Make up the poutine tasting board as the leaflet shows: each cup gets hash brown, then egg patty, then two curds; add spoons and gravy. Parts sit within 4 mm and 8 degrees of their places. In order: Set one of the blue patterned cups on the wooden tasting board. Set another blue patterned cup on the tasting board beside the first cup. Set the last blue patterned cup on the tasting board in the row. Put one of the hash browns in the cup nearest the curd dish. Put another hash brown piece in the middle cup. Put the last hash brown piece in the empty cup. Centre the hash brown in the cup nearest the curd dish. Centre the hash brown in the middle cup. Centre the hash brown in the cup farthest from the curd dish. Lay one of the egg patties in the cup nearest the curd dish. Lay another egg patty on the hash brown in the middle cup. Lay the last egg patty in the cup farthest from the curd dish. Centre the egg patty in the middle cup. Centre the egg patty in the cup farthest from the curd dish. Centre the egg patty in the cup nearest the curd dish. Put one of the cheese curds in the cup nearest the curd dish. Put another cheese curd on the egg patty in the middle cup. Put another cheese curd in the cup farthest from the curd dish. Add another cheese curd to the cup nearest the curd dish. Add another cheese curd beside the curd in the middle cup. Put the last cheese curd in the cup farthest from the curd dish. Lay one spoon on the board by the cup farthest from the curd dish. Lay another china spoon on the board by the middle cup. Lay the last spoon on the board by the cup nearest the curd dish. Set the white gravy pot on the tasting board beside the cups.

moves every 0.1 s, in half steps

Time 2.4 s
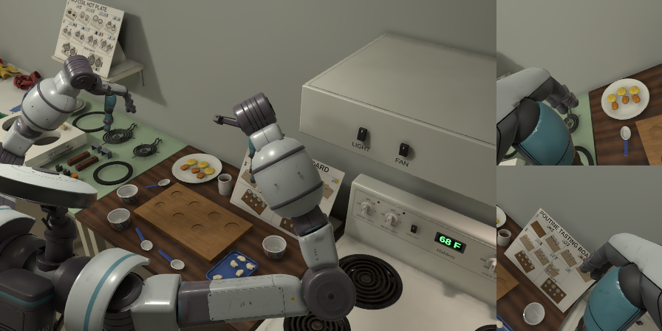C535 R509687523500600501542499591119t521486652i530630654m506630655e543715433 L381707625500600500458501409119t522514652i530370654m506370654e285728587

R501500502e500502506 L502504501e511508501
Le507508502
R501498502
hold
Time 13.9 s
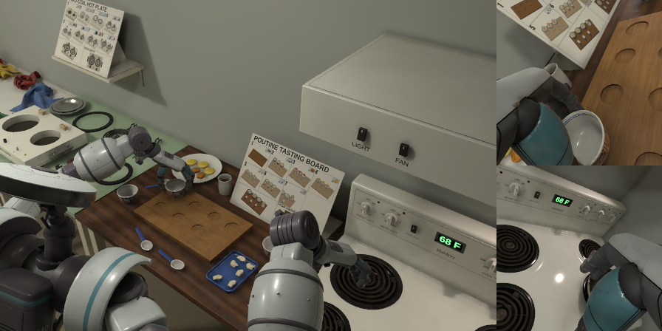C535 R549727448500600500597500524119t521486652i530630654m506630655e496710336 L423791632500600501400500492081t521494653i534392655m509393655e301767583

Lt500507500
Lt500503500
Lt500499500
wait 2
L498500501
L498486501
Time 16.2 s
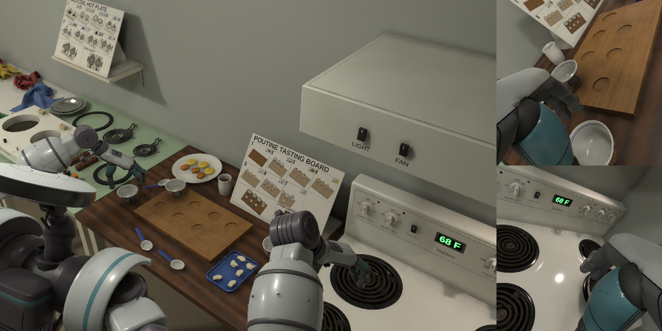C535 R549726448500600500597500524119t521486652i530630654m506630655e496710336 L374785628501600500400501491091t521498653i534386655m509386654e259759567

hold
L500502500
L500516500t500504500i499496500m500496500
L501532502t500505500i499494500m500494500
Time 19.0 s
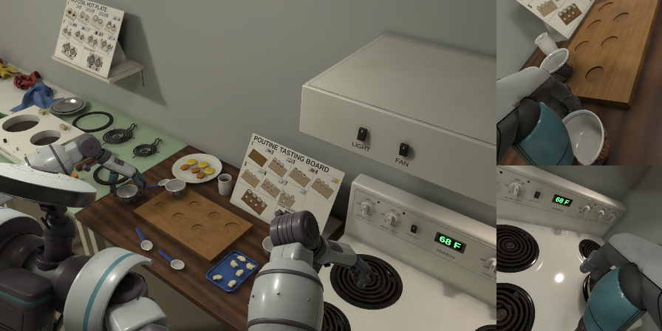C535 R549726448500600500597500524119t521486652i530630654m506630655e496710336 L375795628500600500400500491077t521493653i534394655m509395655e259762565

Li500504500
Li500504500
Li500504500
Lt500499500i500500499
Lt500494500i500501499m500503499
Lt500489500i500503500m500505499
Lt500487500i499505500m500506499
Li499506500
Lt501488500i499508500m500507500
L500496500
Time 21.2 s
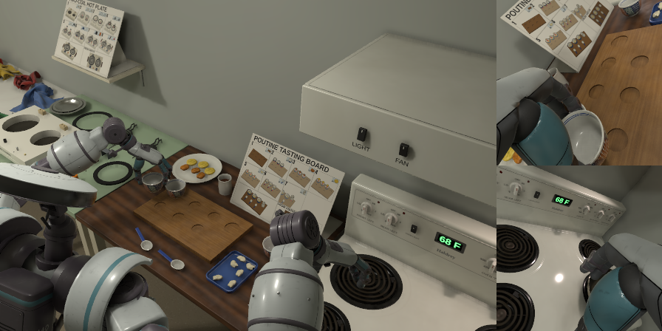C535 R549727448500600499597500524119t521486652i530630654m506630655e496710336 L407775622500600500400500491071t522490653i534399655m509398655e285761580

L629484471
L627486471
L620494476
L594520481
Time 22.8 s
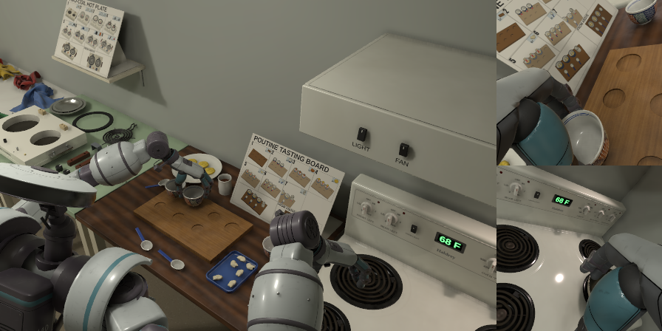C535 R549727448500600500597500524119t521486652i530630654m506630655e496710336 L443788615500600500400500491071t522490653i534399655m509398655e314768585

L500520500
L500516500
L500508500
hold
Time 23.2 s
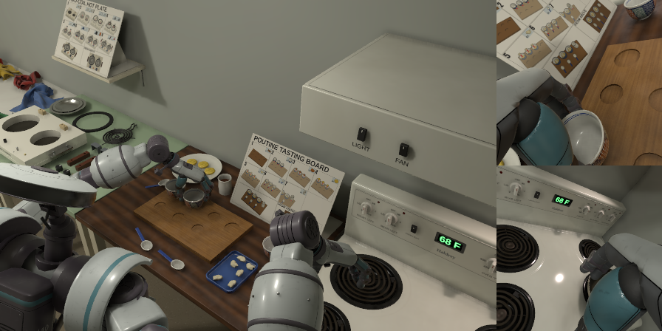C535 R549727448500600500597500524119t521486652i530630654m506630655e496710336 L443791615500600500400500491071t522490653i534399655m509398655e314769584

L500500500
hold
Lt500490500i500505500m500504500
Lt500497500i500502500m500501500
Lt500501500i500499500m500499500
hold
Lt500501500i500499500m500499500
Lt500501500i500499500m500499500
Lt500503500i500497500m500497500
Lt500507500i500491500m500492500
Lt500507500i500490500m500490500
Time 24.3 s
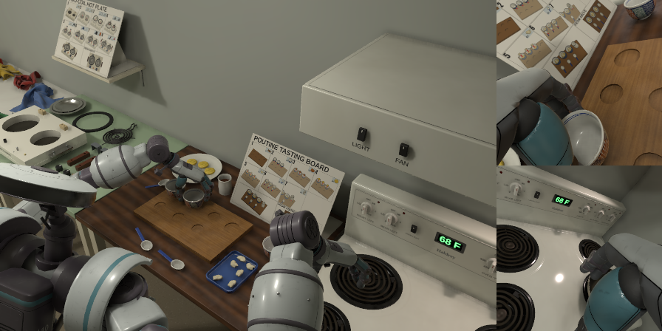C535 R549727448500600500597500524119t521486652i530630654m506630655e496710336 L443791615500600500400500491081t521495653i534394655m509393655e314769584

Lt500504500m500493500
Lt500500499
Lt500499500
hold
L500498500
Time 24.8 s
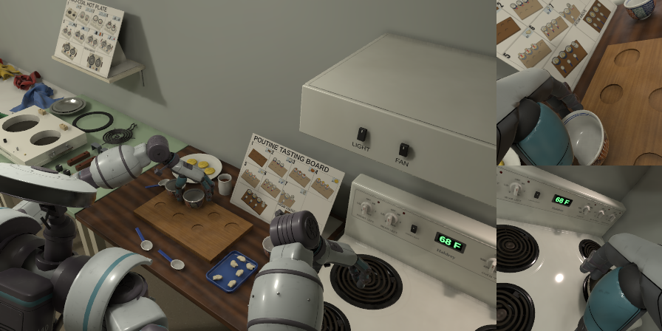C535 R549727448500600500597500524119t521486652i530630654m506630655e496710336 L443791615500600500400500491091t521498653i534386655m509387655e314769584

L500492500
L500474500
L502454499
L508438493498500501500
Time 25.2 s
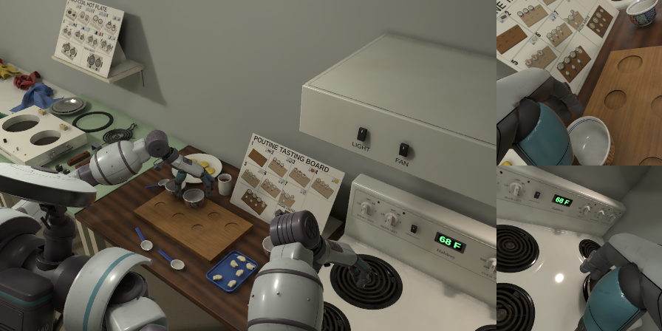C535 R549726448500600500597500524119t521486652i530630654m506630655e496710336 L444784615500600500400500491091t521498653i534386655m509387655e315767586

L522434481
L547452461
L572478439
L590500424e573498502
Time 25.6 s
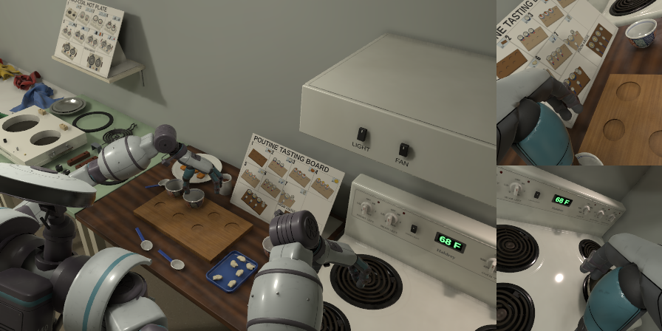C535 R549726448500600500597500524119t521486652i530630654m506630655e496710336 L455776605500600499400500491091t521498653i534386655m509387655e324764588

L597508418
L598512415
L598514415
L598514415
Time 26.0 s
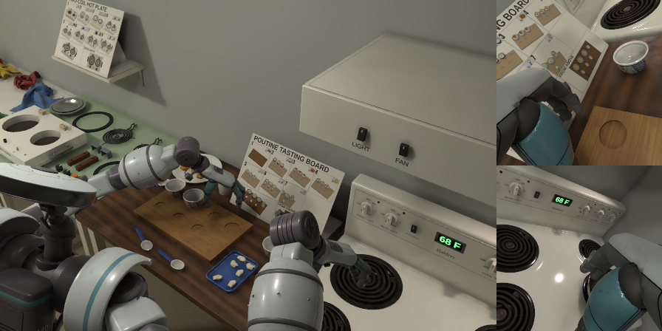C535 R549726448500600500597500524119t521486652i530630654m506630655e496710336 L476779587500600499400499491091t521498653i534386655m509387655e342765586

L598514415e591502482
L598514415
L598512415
L598514415
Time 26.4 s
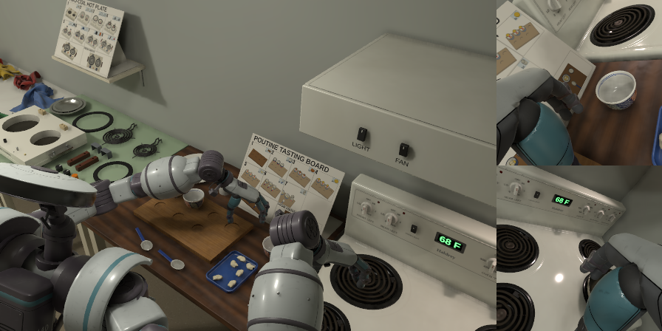C535 R549726448500600499597500524119t521486652i530630654m506630655e496710336 L498781569499600499400499491091t521498653i534386655m509387655e363765581

L596514416502502499500
L590514422
L580510431e573490466
L560508449e549476484
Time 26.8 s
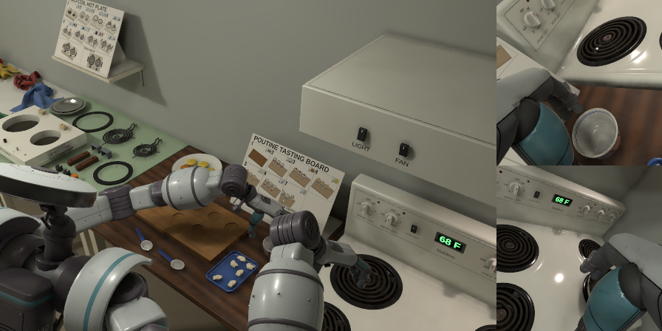C535 R549727448500600499597500524119t521486652i530630654m506630655e496710336 L514784555499600500400499492091t521498653i534386655m509387655e382764573

L539504468e527466499
L517504487e509478504
hold
hold
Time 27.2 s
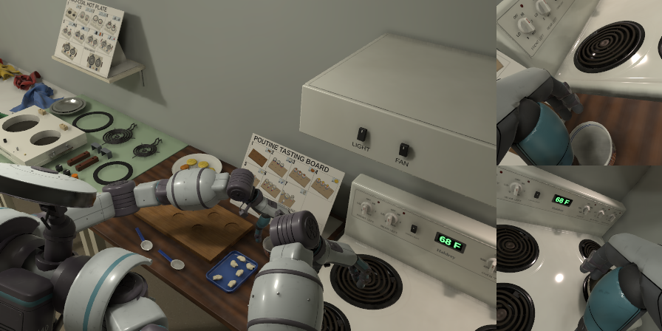C535 R549727448500600500597500524119t521486652i530630654m506630655e496710336 L520785551499600500400499492091t521498653i534386655m509387655e386759573

hold
L501516502499500498500t500502500i500497500m500497500
L501532504t500505500i500494500m500494500
L501540504
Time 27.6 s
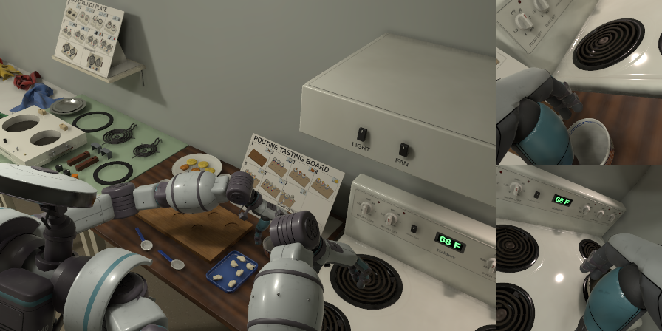C535 R549727448500600500597500524119t521486652i530630654m506630655e496711336 L520789551500600500400500492098t521501653i534382655m509383655e385762572

L501534504
L501528502
L500522500
L500512500
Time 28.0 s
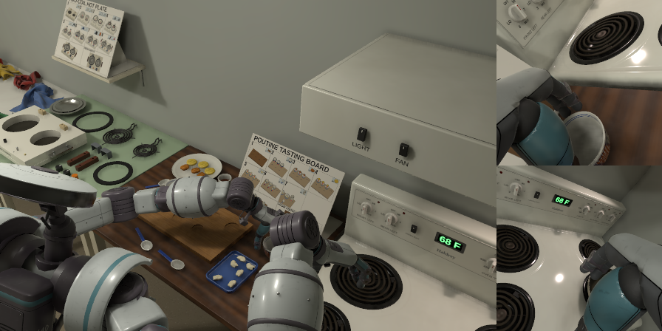C535 R549726448500600500597500524119t521486652i530630654m506630655e496711336 L520795552500600500400500492102t521503653i534381655m509381655e384765572

L498504501
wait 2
Lt500499500m500501500
Lt500495500i500504500m500505500
hold
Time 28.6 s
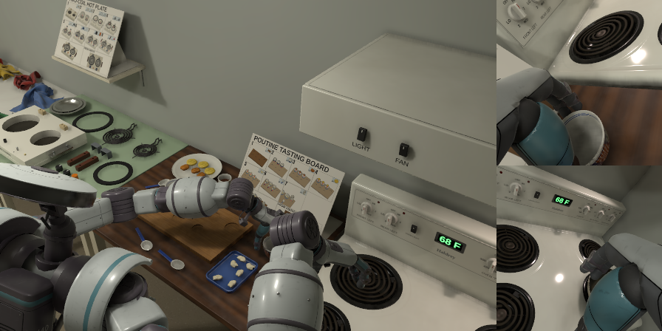C535 R549727448500600500597500524119t521486652i530630654m506630655e496711336 L520795552500600500400500492101t521503653i534381655m509381655e384765572

Lt500496500m500505500
Lt500496500i500504500m500505500
Lt500496500m500505500
Lt500496500i500504500m500505500
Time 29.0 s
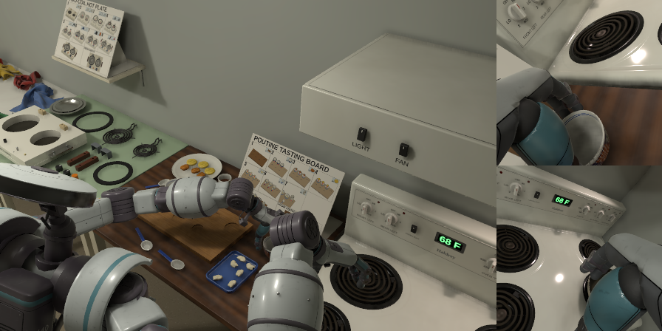C535 R549727448500600500597500524119t521486652i530630654m506630655e496711336 L520795552500600500400500492088t522496653i534387655m509389655e384765572

Lt500496500i500504500m500505500
Lt500496500m500505500
Lt500496500i500504500m500505500
Lt500496500i500504500m500505500
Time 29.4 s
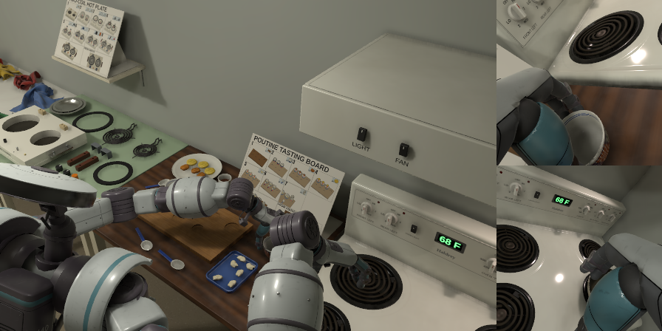C535 R549727448500600500597500524119t521486652i530630654m506630655e496711336 L520795552500600500400500492079t522492653i534391655m509395655e384765572

Lt500501500m500505500
Li500504500m500500499
Li500504500
Li500504500m500499500
Li500504500
Lt500498500i500500499m500501500
Lt500493500i500502500m500503500
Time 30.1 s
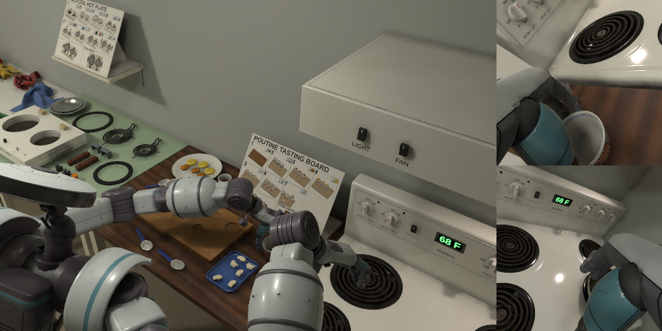C535 R549727448500600500597500524119t521486652i530630654m506630655e496711336 L520795552500600500400500492076t521493653i534397655m509396655e384765572

Lt500488500i499503500m500505499
Lt500488500i499505500m500505499
Lt501488500i499507500m500507499
hold
Li500507500
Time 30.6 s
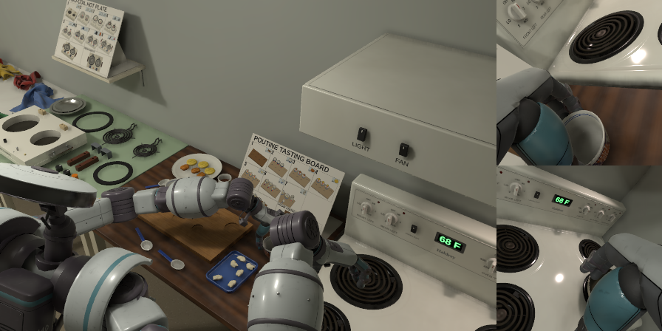C535 R549727448500600500597500524119t521486652i530630654m506630655e496711336 L520795552500600500400500492072t522491653i533397655m509398654e384765571

L500498500
L500494500
L500488500
L500482500
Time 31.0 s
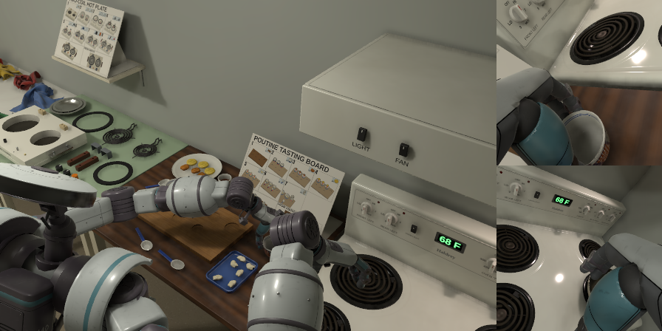C535 R549727448500600500597500524119t521486652i530630654m506630655e496711336 L520793552500600500400500492072t522491653i534398655m509398654e384765572

L497466503
L486450510e492472515
L459450533e465476529
L431462557e436490537
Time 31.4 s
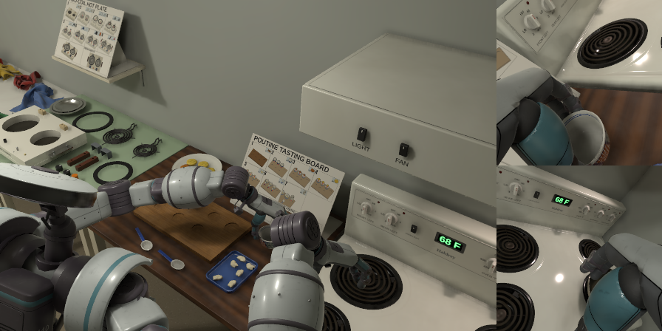C535 R549727448500600500597500524119t521486652i530630654m506630655e496710336 L514784556500600500400500491072t522491653i534398655m509398654e382760575

L410484576e410502543
L400494585e397506540
L395504589498500501500e392508536
L395504589e390506530
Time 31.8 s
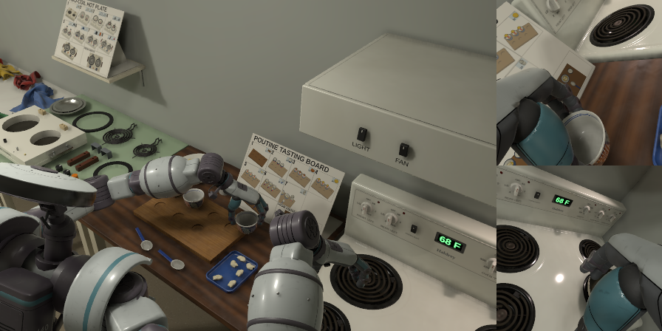C535 R549726448500600500597500524119t521486652i530630654m506630655e496710336 L493783574501600500400501492072t522491653i534398655m509398654e361762583

L394504587e393504525
L396504586e397504519
L401504583e404502515
L411502574e415498510
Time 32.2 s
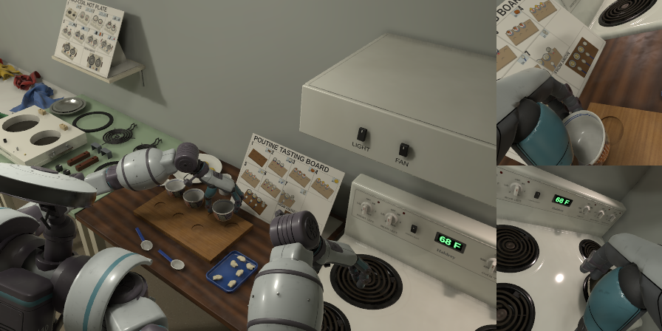C535 R549727448500600500597500524119t521486652i530630654m506630655e496711336 L471784591501600500400501492072t522491653i534398655m509398654e338763587

L435500556
L458500535
L480502516
hold
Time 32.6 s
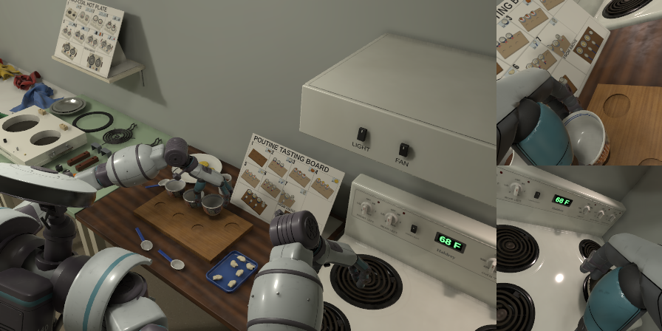C535 R549726448500600500597500524119t521486652i530630654m506630655e496710336 L463784598501600499400501492072t522491653i534398655m509398654e329762588

hold
hold
L502514501
L502526501501498502500
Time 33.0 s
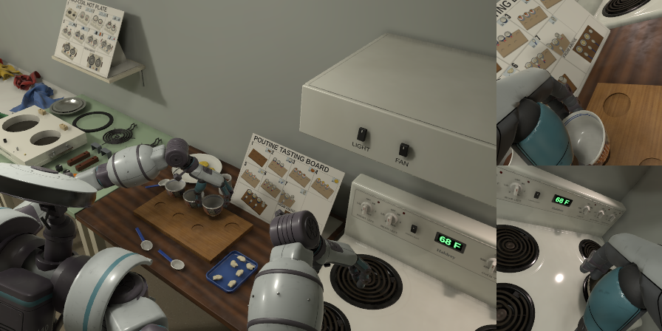C535 R549726448500600500597500524119t521486652i530630654m506630655e496710336 L463786598500600500400500492072t522491653i534398655m509398654e329763588

L502528501
L502522501502500499500
L502518501t500488499
L500514500
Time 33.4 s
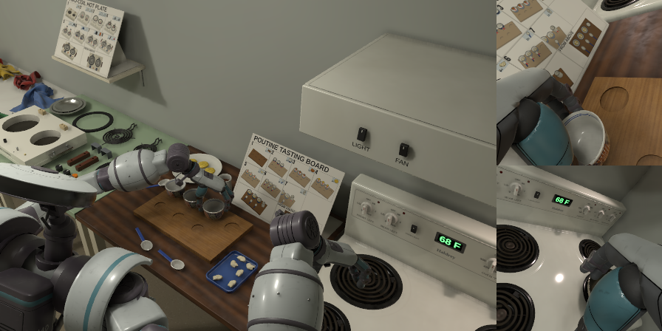C535 R549727448500600500597500524119t521486652i530630654m506630655e496710336 L464790599500600500400500491072t522491653i534398655m509398654e329765587

L500508500
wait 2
Lt500494500i500503500m500503500
Lt500500501i500499500m500501500
Lt500501500m500499500
Li500499500m500499500
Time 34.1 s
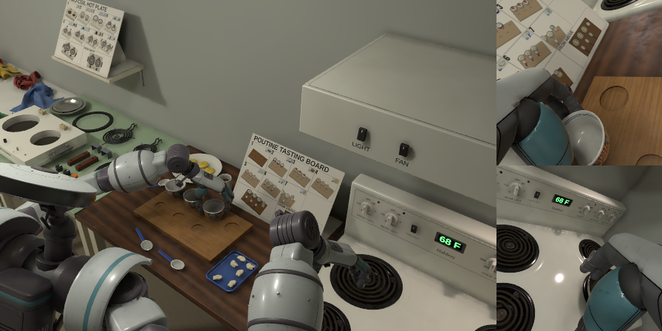C535 R549727448500600500597500524119t521486652i530630654m506630655e496710336 L464791599500600500400500491075t521492653i534397655m509398654e329766587

Lt500500499i500499500m500498500
Lt500501500i500498500
Lt500505500i500495500m500495500
Lt500507500i500491500m500491500
Lt500505500i500492500m500491500
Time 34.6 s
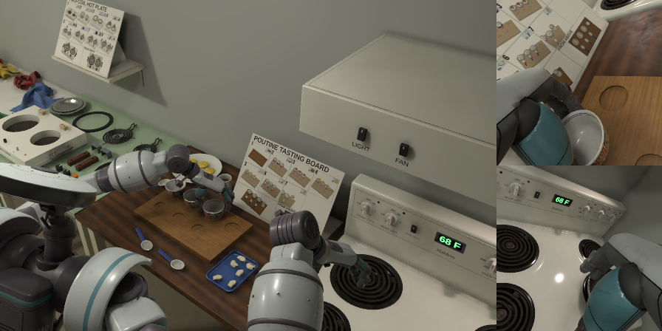C535 R549726448500600500597500524119t521486652i530630654m506630655e496710336 L464791599500600500400500491084t521496653i534392655m509392654e329766587

Lt500502500
hold
hold
Lt500499500
L500496500
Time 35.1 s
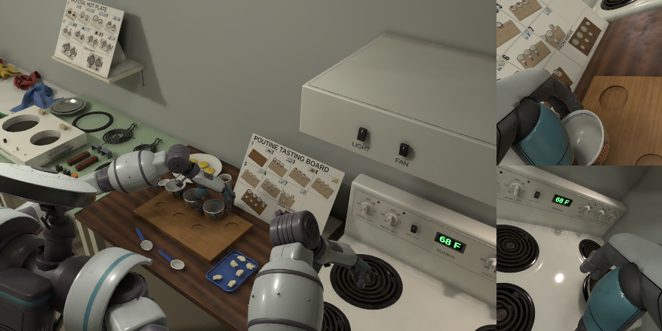C535 R549727448500600500597500524119t521486652i530630654m506630655e496710336 L464791599500600500400500491091t521498653i534387655m509387654e329766587

L500484500
L500468500
L500450500
L500434500e510460514
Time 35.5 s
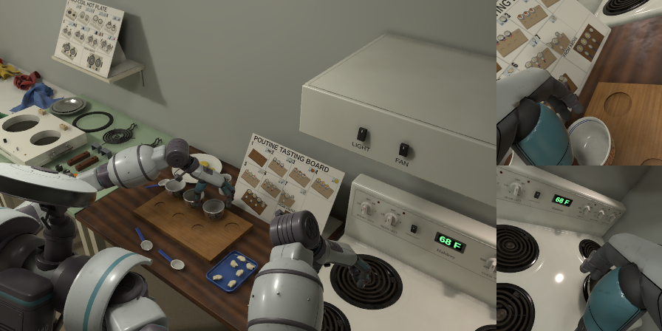C535 R549727448500600500597500524119t521486652i530630654m506630655e496710336 L464783599500600501400500491091t521498653i534387655m509387654e330763588

L500432500
L500448500
L500470500
hold
